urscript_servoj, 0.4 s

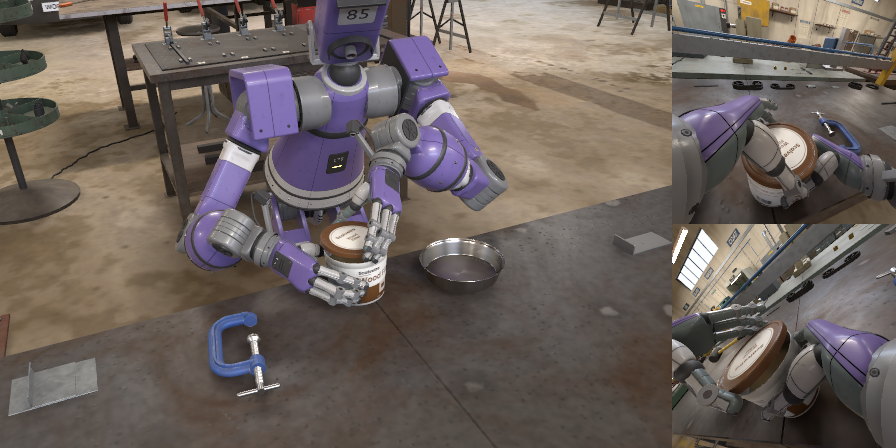R joints 41 35 7 114 80 -59 45, 528 -175 47, 9 94 -33, 99 -12 -5, 96, tips 15 -12 123, 20 104 125, 4 101 125, -13 99 122. L joints 91 6 -53 110 29 -80 85, 521 -172 108, 5 -67 -74, -99 4 -10, 96, tips 17 15 121, 24 -130 110, 4 -111 125, -14 -108 121. Torso joints 332. Camera 1362 -516 613, -83 31 -47, 38 92 -5
servoj([0.7226, 0.6149, 0.1193, 1.9890, 1.4021, -1.0363, 0.7910]) # right
rq_move(0) # right
set_thumb([0.015, -0.012, 0.123]) # right
set_index([0.020, 0.104, 0.125]) # right
set_middle([0.004, 0.101, 0.125]) # right
set_ring([-0.013, 0.099, 0.122]) # right
servoj([1.5813, 0.1132, -0.9263, 1.9175, 0.4992, -1.3972, 1.4753]) # left
rq_move(0) # left
set_thumb([0.017, 0.015, 0.121]) # left
set_index([0.024, -0.130, 0.110]) # left
set_middle([0.004, -0.111, 0.125]) # left
set_ring([-0.014, -0.108, 0.121]) # left
set_torso([0.332])

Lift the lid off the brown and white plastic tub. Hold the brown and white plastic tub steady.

servoj([0.7295, 0.6151, 0.1128, 1.9847, 1.3985, -1.0395, 0.8010]) # right
rq_move(33) # right
set_thumb([0.016, 0.030, 0.125]) # right
set_index([0.020, 0.083, 0.129]) # right
set_middle([0.004, 0.088, 0.126]) # right
set_ring([-0.012, 0.093, 0.123]) # right
servoj([1.6380, 0.0926, -0.8985, 1.9102, 0.5394, -1.4468, 1.4783]) # left
set_thumb([0.016, -0.001, 0.124]) # left
set_middle([0.005, -0.098, 0.127]) # left
set_ring([-0.011, -0.096, 0.124]) # left
